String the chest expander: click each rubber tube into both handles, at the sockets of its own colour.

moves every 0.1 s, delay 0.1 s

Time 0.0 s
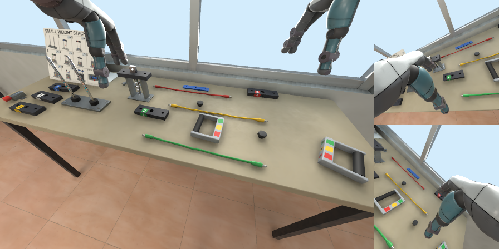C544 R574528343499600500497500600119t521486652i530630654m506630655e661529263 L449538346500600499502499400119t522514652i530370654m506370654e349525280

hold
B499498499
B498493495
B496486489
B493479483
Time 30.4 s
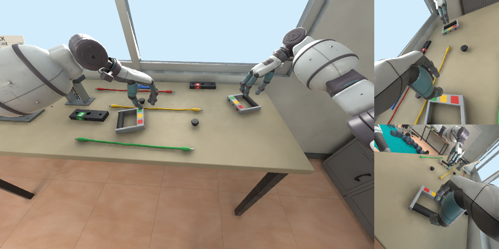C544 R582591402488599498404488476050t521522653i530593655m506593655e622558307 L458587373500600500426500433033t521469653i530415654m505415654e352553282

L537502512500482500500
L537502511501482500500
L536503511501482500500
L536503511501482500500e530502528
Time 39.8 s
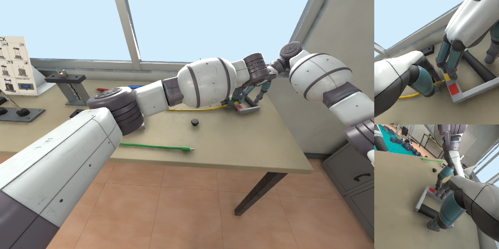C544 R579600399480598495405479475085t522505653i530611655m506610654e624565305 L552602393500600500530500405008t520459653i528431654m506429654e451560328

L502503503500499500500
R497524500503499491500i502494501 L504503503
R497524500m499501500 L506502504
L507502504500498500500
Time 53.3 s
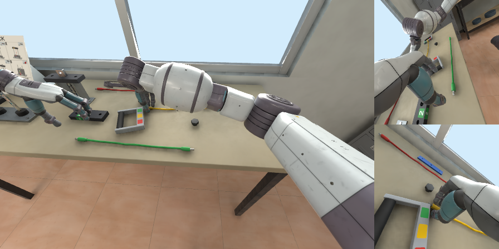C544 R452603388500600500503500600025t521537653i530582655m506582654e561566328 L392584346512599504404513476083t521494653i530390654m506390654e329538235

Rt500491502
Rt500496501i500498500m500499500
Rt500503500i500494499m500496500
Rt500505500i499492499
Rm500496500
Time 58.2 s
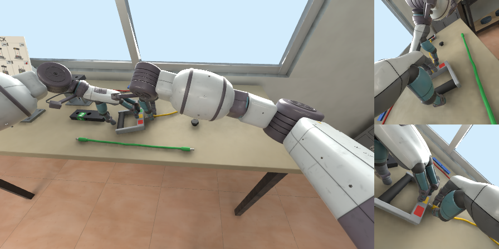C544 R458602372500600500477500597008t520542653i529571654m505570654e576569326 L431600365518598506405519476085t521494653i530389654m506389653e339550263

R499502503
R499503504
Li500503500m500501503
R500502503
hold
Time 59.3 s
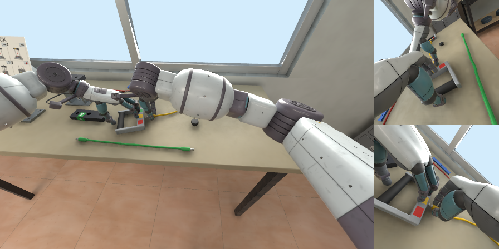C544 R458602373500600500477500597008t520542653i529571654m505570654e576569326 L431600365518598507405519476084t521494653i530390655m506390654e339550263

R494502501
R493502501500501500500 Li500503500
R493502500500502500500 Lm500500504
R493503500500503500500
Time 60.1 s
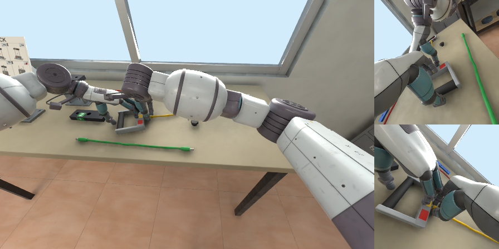C544 R454602372500600501482499598008t519542653i529571654m505571654e571570327 L431600365519598508405520476083t521494653i530391654m506391654e338550263

R494503500 L501524500
Lm499497504
Li500499500m499496504
hold
R496503501t504517495i500489496m501493497 Lt500497500i500502500m499500502
R499503502500496500500t501503499i500498499m500499499 L502524501t500491501i500506501m500503501
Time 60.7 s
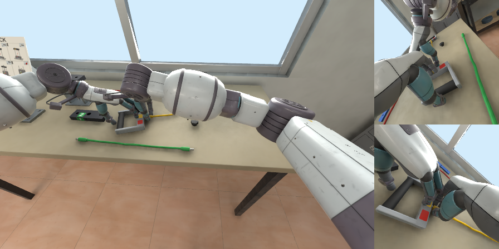C544 R453602372500600501482499598008t519543653i529571654m505571654e571569327 L431600365518598508405520476082t521494653i530391654m506391654e338550262

R501503503500494500500t500499500i500501500m500501500 L503524501t501483500i500511500m500506500
Lt500499500i500502500m500501501
R502504503499498500500i500501500m500501500 Lt500503499
R508507503t500499500m500501500 Lt500503500i501502501
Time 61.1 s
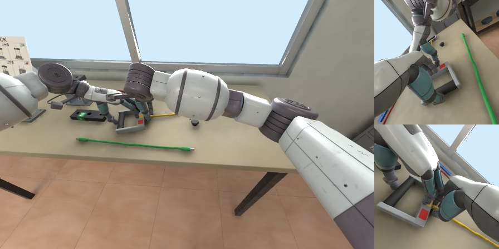C544 R454602372500600501477499597012t519540653i529573655m505573655e573569327 L431600366519598507405520476077t521489653i529392654m506392653e339550263

R511509504499499500500t500496500i500503500m500504500 Lm499501502
R508508504t501494500i500506500m500506500 Li501503501m499501503
Rt502496500i501506499m501505500 Lt500499500m499501503
Ri501504500 Lm499501503
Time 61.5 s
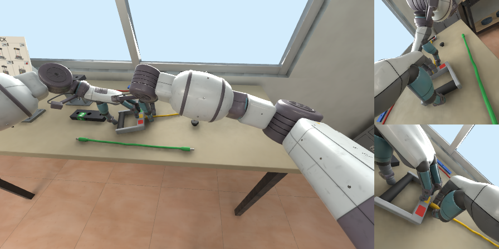C544 R457603372500600501476499597017t520539653i529576655m505576655e576570326 L431600366519598506405520476079t521492653i529392654m506392653e339550263

Rt501497500i501500500
Rt501502500i500497500m500497500
Rt501504501i500495500m500495500 Li501502501m499500503
Rt501503501i500495500m500495500
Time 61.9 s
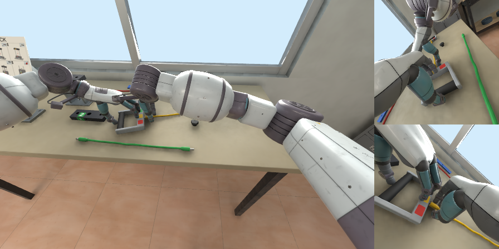C544 R457603372500600501475499597021t521537653i530579655m506578655e576570326 L432600366519598507405520476078t521492653i529393654m506393653e339550263

Rt501505500i500495500m500495500 Li501502501m499500504
Rt501507500i500499500m500495500
Rm500495500
Rt500504500m500494500
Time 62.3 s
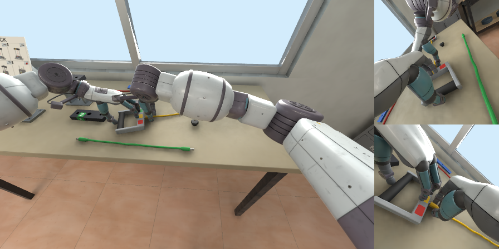C544 R457603372500600500476500597012t521541654i530576655m506571655e576570326 L432600366519598507405520476078t521492653i529393655m506393654e339550263

Rt500501499m500494499
Rm500493499 Li502502500m499499503
Rt502520494i500489497m501493497
Rt505540484i499476491m501487493 Lt500499500
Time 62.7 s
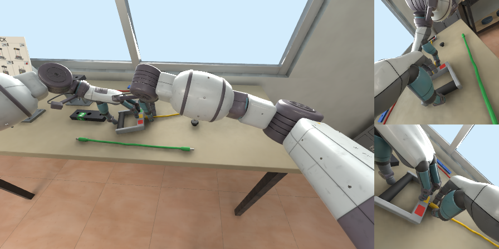C544 R457603372500600500475500597011t521541654i530576655m505569656e576570326 L432600366519598507405520476078t521492653i529393655m506393654e339550263

Rt508555470i499466483m502482489
R499504502t508555469 Lm498498504
R496504502i499466483m500481489
R491503501500502500500
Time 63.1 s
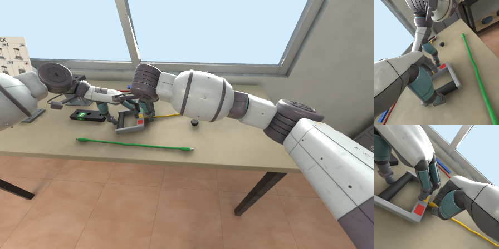C544 R458603372500600501476500597007t523544654i530573654m512569655e576570326 L431600366519598507405520476078t521492653i530393655m506394654e339550263

R487502499500505499500 L502525501m498497504
R484501497500508499500 L503525501t500498500i500501500m498496504
R482500496500508499500e477496505 L503525501m498495504
R483501496500507499500 Lt500496500i500499500m499493504
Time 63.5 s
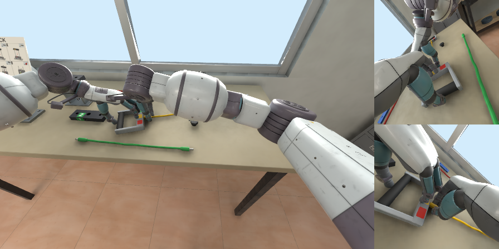C544 R455603372502600501485499599007t522544654i531572654m512570655e572570326 L432600366518598507405520476077t521494653i531395655m506396654e338550263

Lm499492504
Lt501493501i500497500m499490504
R489501498 Lt502492501m498488504
Lt502492501i499497500m498487504
R487501497500500501500 L503525501t502497500i499500500m499497502
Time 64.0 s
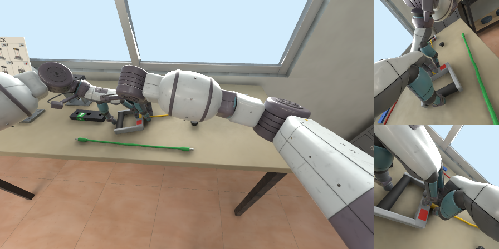C544 R454603372504600501490499600007t519544653i530572654m512571656e568569327 L432600366518598507405519476079t520495653i531393655m506397653e338550263

R484501496500503500500 L504525501t502482500i499512500m500505501
R481501495499505500500 L504525501t503460495i499526497m500512499
R480501495499505501500 L504525501t505439487i500537494m500517498
R480501494499504501500 Lt505438487i500536494
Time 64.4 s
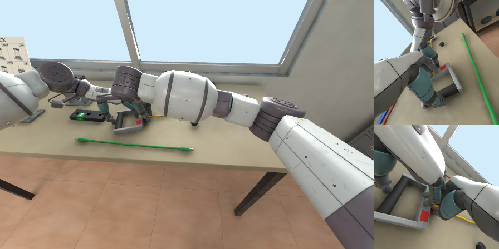C544 R453603371505600501497499600007t516544653i530571654m512573656e565569328 L432600365517598506405518476078t520497653i530396654m506401652e339550264

R482500495499503501500 Lt505441489i500533495m501511499
R483500495499501501500 Lt504449491i499529496m501500500
Lt503457494i499523498m500495501
Lt503464497i499517500m500493502
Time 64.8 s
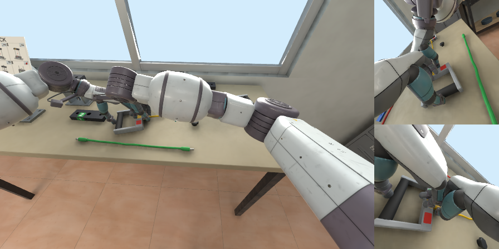C544 R452603371505600501503499600006t511546652i530571654m513574657e561569328 L431600365518598505405518475067t520494653i530400653m507414651e339550264

Lt503471498i500511500m500492502
L507526502t502478500i500506501m500492502
R488500496499495502500 L505524501t502480500i500504501m500494501
R493500498499488502500 L499520499t501486501i500497502m500491501
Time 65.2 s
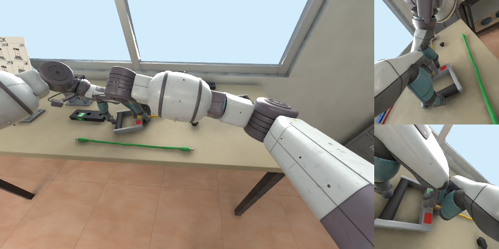C544 R452603371505600501503499600006t511546652i530571654m513575657e561569328 L432600366518598505405518475073t520497653i530401653m506406653e339550264

R498500500499482502500e521496499 L494516498t501495501i500489502m500486501
R503500502499480501500 L491512497t500501500i500487501m500484501
R506501502499482501500 L491509497t500505499i500489500m499486500
Li500493500m499489500
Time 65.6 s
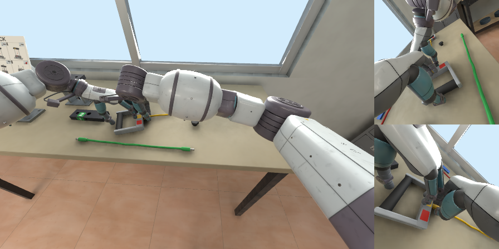C544 R453603371504600501485499599007t514545653i531571654m513574656e568568327 L430600364517598504405517475079t521493654i530391655m506394654e339549263

Lt500502500i500499500m499492500
R500501500 L500505501i500503501m499494500
Li499505501
Li499506501
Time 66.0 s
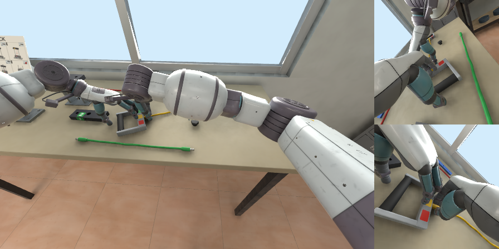C544 R454603371503600501477499597007t514545653i531571654m513574656e572568326 L428600363515599504404515476093t521497653i531381654m506387654e339549262

Li499508501m499495501
Li499509501
Rt514551473i498469484m494477489 L500504501t500498500i499506501m500501501
Rt511534485i498481491m493484492 L499498500t500494500i499508501m500506501
Rt508507497i499499498m493498496 L498491499t500491500i500511500m500509500
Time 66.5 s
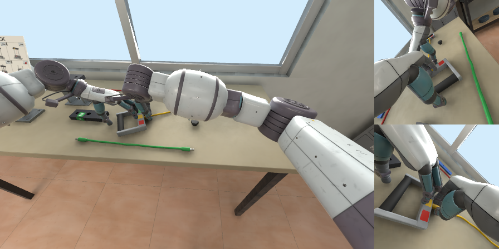C544 R454603371503600501477499597007t514545653i531571654m513574656e572568326 L428600364514599504404515476092t521497653i530382654m506387654e339549262

R500500500t508491500i500509500m494507498 L498485499t500489500i500512500m500512500
R501497500500499500500t510489501i500510501m498508498 L499482498t500489500i500511500m500512500
R500491500t508488501i500509501m499508499 L503482496t500490500i500511500m500511500
R501483500t502494501i500504501m500503500 L507483493499499501500t500491500i500511500m500511500e498492498
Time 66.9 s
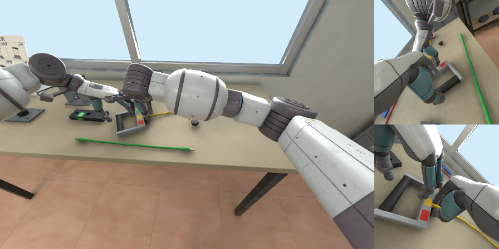C544 R454602371503600501476500597019t520539652i530578654m506579654e572568326 L428595363512599504404513476068t521486653i530395654m506399655e338547262

R503473501t499499500i500501500 L510484492499498500500t500491500i500511500m500511500e498490498
R510467503500499500500i500499500m500499501 L511485492500497500500t500491500i500511500m500506500
R525468508500495501500e525484499 L512490492500495500500t500492500i500505500m500505500
R539478511500490501500i500499500e542487494 L514495492499492500500t500497500i500505500m500503500
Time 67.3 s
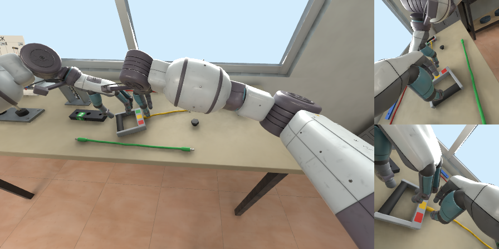C544 R455594371503600501475499597028t522534653i530582655m506582654e573563327 L430589360512599503404512473047t521476653i530407655m506411655e338543261

R549489515500485501500 L516499492499491500500t500497500i500503500
R552498516500482502500 L519499491499490501500t500494499i500505499m500503499
R553503517500481502500 L524500488499487501500t500500499i500501500m500501500
R553503516500481502500e553501476 L529501485499485501500t500500499m500499500
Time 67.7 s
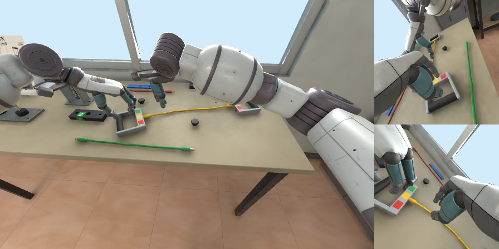C544 R471586376502600502460499592027t522534653i530581655m506582655e593560322 L436586357511599504408511463036t521471653i530414655m506414655e337542259

R553503516500481502500e549499475 L532502483499483500500t500501500m500499500
R553503516500481502500 L532502483498483500500t500500501
R553504517500481502500 L532502484498483501500
R553504517500482502500 L532503484498483501500i500501500
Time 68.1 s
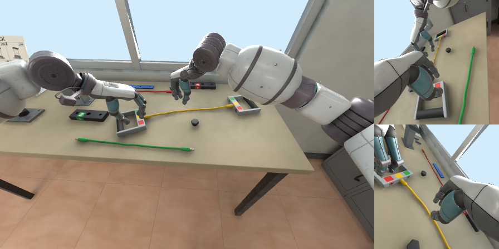C544 R496587383498600503433496575027t521534653i530581655m506582655e614561312 L450587350508600504420509440034t521469653i530414655m506415654e337541260

R552504517500482501500 L532502484499482501500
R552503516500481501500 L532502483499482501500e511499523
R552503516500481501500e517499487 L532502483499482501500
R553503517500481501500e512499490 L532502484498483501500
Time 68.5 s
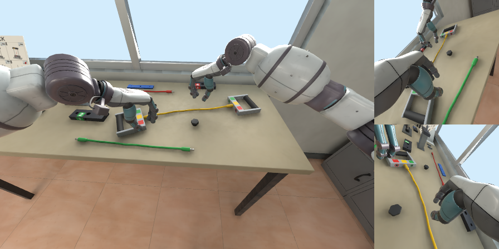C544 R515588389495600503418495557027t521534653i530581655m506582655e625562303 L461588344505600504435506424034t521469653i530415655m506415654e341541268

R552503517500481501500e507500494 L533502485498483501500
R552504517500481501500e502501498 L532503484498483501500
R552504517500481501500e498499502 L532503484498483501500
R552502517500481501500e494497506 L531502485498483501500
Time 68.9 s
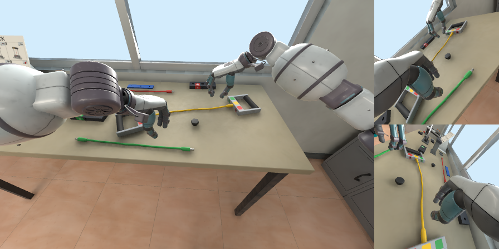C544 R539589396492600501405492529027t521534653i530581655m506582655e629562300 L476589336503600502459503409034t521469653i530415655m506415654e350542282

R551504516500481500500e490495510 L529502485498484502500
R550503516500481500500e487492512 L525502487499486502500
R549503516500482500500e483489516 L521502490499489502500
R546503514500483500500e480487519 L515502492499491501500
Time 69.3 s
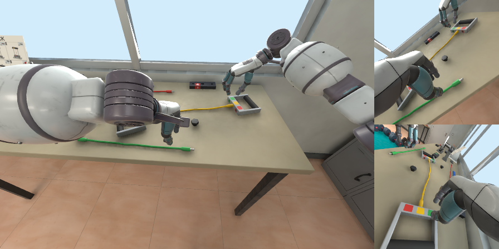C544 R561590403489599500401489502027t521534653i530581655m506582655e626560303 L487589330501600501481501402034t521469653i530415655m506415654e365543299

R540502513500485499500e479484518 L508500496
R533501511500487499500
R526501509500490498500
R519501506500493498500
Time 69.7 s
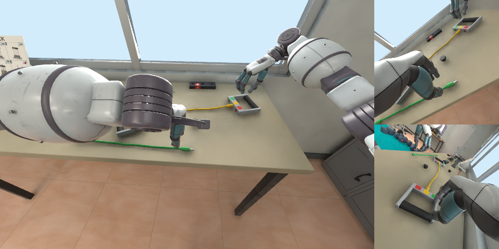C544 R578591408486599498403486480027t521534653i530581655m506582655e618555310 L491590328500600500489500401034t521469653i530415655m506415654e372543305

R510501503500496498500
hold
hold
hold
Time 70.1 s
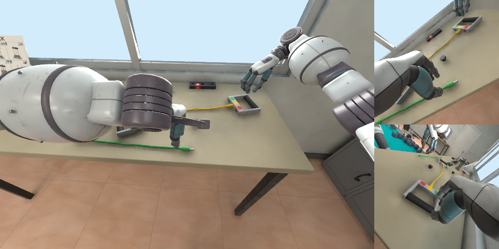C544 R583592410487599497405486474027t521534653i530581655m506582655e614552314 L491590328500600500489500401034t521469653i530415655m506415654e372543305

hold
R500500501
R500499499
hold
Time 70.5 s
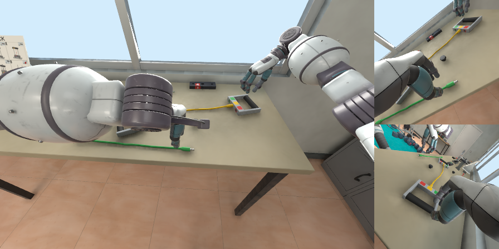C544 R583592410488599497404487474027t521534653i530581655m506582655e614552314 L491590328500600500489500401034t521469653i530415655m506415654e372543305

hold
hold
R500500500t500498500i500502500m500502500 L506507499t500498500i500501500m500501500
Rt500495500i500505500m500505500 L512513498i500501500m500499500
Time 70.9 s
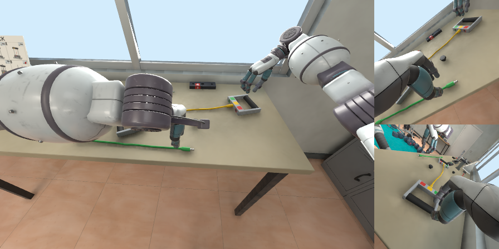C544 R583591409488599497404487474027t521534653i530581655m506582655e614552314 L491590328500600500489500401034t521469653i530415655m506415654e372543305

Rt500492500i500509500m500509500 L516519497500501500500t501487497i500508498m500504499
Rt500490500i500511500m500511500 L515521498t500498500i500501500m500501500
Rt500489500i500511500m500511500 L511521498500501500500t500496499i500502500
Rt500488500i500511500m500511500 L506520499t501484496i500510498m500505499
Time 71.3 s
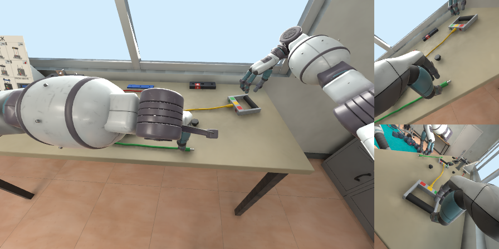C544 R583591409488599497404487474042t521527653i530590655m506590655e614552313 L497596327500600500488500401022t522461652i530420653m506417654e378548308

Rt500488500i500511500m500511500 L503518499t500503501i500499501m500501501
Rt500488500i500511500m500511500 L501514499i500498501m500501501e500506499
Rt500489500i500510500m500510500 L500508500t499512503m500499501
Lt499508501i500496500
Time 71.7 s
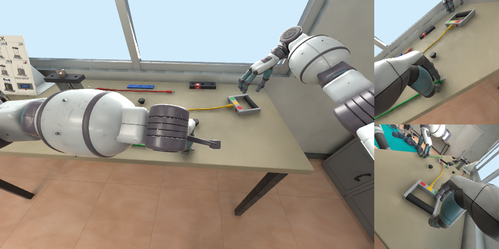C544 R583591409488599497404487474070t521513653i530603655m506604655e614552314 L499603326500600500488501401019t522459652i530421654m506419654e380553308

R500501500 Lt499509501
Lt499509502
Lt499510502i500498501m500499500
Lt499508502i500497501m500501500
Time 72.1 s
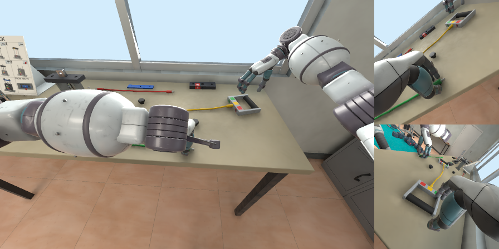C544 R583591409488599497404487474083t521506653i530610655m506610655e614552314 L499603327500600501488501401022t522462652i530419654m506419654e379552308

Lt500501501i500502500m500504500
Lt500498501i500505500m500505500
Lm500505500
Lt500497500i500505500m500505500
